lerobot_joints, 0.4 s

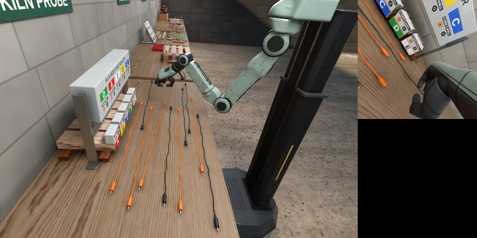R joints 28 20 114 -2 -90 -38, 600 -294 103, 0 -44 -90, 100 0 0, 9, tips 22 36 129, 23 77 131, 8 52 90, -13 48 79. Torso joints 610. Base. Camera 535 939 622, -3 -85 -53, -100 0 6
{"j1.pos": 27.8, "j2.pos": 20.2, "j3.pos": 113.9, "j4.pos": -1.8, "j5.pos": -89.7, "j6.pos": -37.5, "grip.pos": 8, "thumb_x.pos": 22.2, "thumb_y.pos": 36.3, "thumb_z.pos": 128.7, "index_x.pos": 23.4, "index_y.pos": 76.8, "index_z.pos": 130.6, "middle_x.pos": 8.0, "middle_y.pos": 52.5, "middle_z.pos": 89.8, "ring_x.pos": -13.1, "ring_y.pos": 48.1, "ring_z.pos": 79.2, "t1.pos": 610.3, "forward.pos": 0.0, "left.pos": 0.0, "turn_left.pos": 0.0}

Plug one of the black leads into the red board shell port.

{"j1.pos": 23.4, "j2.pos": 22.5, "j3.pos": 112.8, "j4.pos": 4.5, "j5.pos": -96.4, "j6.pos": -25.7, "grip.pos": 8, "thumb_x.pos": 22.4, "thumb_y.pos": 36.3, "thumb_z.pos": 129.1, "index_x.pos": 23.1, "index_y.pos": 77.0, "index_z.pos": 130.7, "middle_x.pos": 8.0, "middle_y.pos": 52.5, "middle_z.pos": 89.9, "ring_x.pos": -13.1, "ring_y.pos": 48.1, "ring_z.pos": 79.3, "t1.pos": 610.3, "forward.pos": 0.0, "left.pos": 0.0, "turn_left.pos": 0.0}
